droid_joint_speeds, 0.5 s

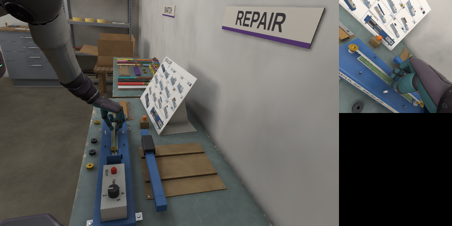R joints 30 81 47 120 27 -63 -67, 482 84 86, 8 -12 -99, 99 8 7, 3, tips 15 37 124, 23 56 125, 6 55 126, -10 41 63, -21 39 57. Torso joints 847. Base. Camera 497 -621 511, 25 86 -45, 97 -24 8

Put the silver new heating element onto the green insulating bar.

[0.02, 0.00, -0.01, -0.01, 0.00, 0.05, -0.01, 1.00, 0.000, 0.000, 0.000, 0.000, 0.000, 0.000, 0.000, 0.000, 0.000, 0.000, 0.000, 0.000, 0.000, 0.000, 0.000, 0.000, 0.000, 0.000, 0.000]
